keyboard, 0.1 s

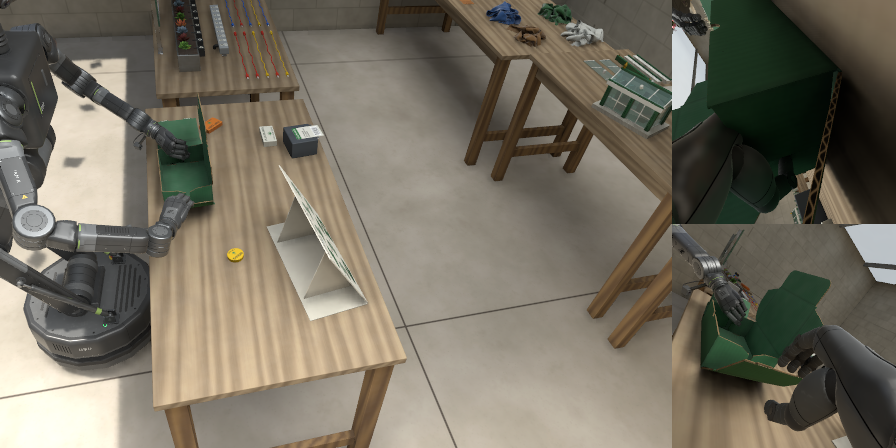R -398 1196 1234, 3 78 63, 10 -63 77, 43, tips 15 18 124, 21 76 125, 4 77 125, -13 77 122, -28 79 109. L -442 1272 1645, 86 43 27, -30 0 96, 0, tips 19 -37 107, 19 -51 108, 6 -45 62, -10 -43 56, -22 -41 51. Base. Camera 1324, 6 70 72, 100 -9 0

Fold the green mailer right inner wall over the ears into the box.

R> d3 f12 w1 i2
